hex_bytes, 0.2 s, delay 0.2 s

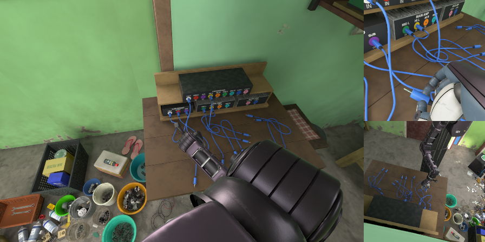R 33 687 397, -38 88 30, 84 19 51, 2, tips 14 28 90, 15 48 92, 5 38 52, -9 35 47, -18 35 43. Base. Head -41 54. Camera 745, 0 81 59, 100 0 0

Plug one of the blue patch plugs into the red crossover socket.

91C8A875087384798EFFF80580D7FB8067F37FB800800800800800800800800800800800800800800
